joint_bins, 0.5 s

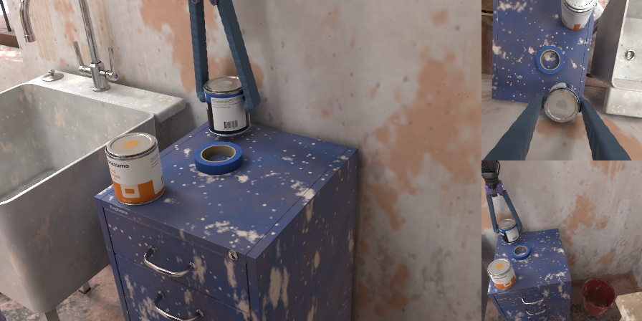R joints 49 44 92 1 36 -5, 566 -616 98, 10 -10 -99, 71 71 0, 111. Torso joints 210. Camera -664 -446 630, 86 -13 -50, -19 -98 -7

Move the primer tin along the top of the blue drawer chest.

128 131 127 128 127 128 121 128
